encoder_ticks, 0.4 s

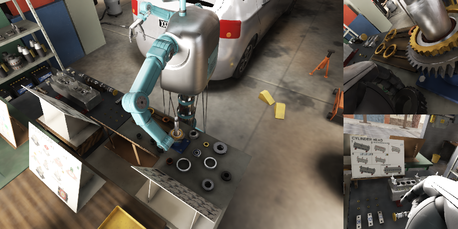R joints 54 38 -40 116 81 -77 31, 400 -70 418, -32 38 -87, 77 64 0, 54, tips 15 0 124, 15 94 125, 6 44 74. L joints 8 77 -123 88 78 58 -27, -20 443 40, 0 0 -100, -81 59 0, 60, tips 15 -10 125, 23 -84 125, 7 -85 125. Torso joints 457. Base. Camera -414 1035 1105, 32 -60 -74, -90 -42 -4
2662,2485,1589,3364,2973,1171,2397,54,15,0,124,15,94,125,6,44,74,2142,2925,650,3046,2937,2704,1737,60,15,-10,125,23,-84,125,7,-85,125,457,0,0,2048

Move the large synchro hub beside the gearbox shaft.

2662,2485,1590,3364,2974,1171,2397,53,15,0,124,15,93,125,6,43,74,2133,2892,656,3005,2945,2708,1750,45,18,-52,113,21,-61,121,7,-63,120,457,0,0,2048
